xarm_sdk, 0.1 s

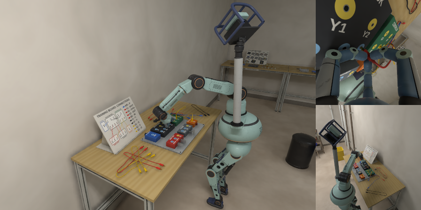R 410 297 894, 5 -76 -64, 7 -64 76, 9, tips 0 -11 131, 12 6 132, -12 5 132. Base. Camera -272 1586 1661, 48 -78 -39, -85 -53 0
arm.set_servo_cartesian([410.5, 296.7, 894.2, 130.2, 1.2, 4.9])
arm.set_gripper_position(53)
arm.move_thumb(0.0, -11.1, 131.3)
arm.move_index(11.9, 5.5, 131.5)
arm.move_middle(-11.7, 5.5, 131.7)
base.move(0.0, 0.0, 0.0)

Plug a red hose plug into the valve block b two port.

arm.set_servo_cartesian([410.3, 296.7, 894.2, 130.1, 1.1, 4.9])
arm.set_gripper_position(0)
arm.move_thumb(0.0, -11.5, 131.7)
arm.move_index(-1.1, 2.5, 122.5)
arm.move_middle(1.2, 3.9, 123.3)
base.move(-0.1, 0.0, 0.0)
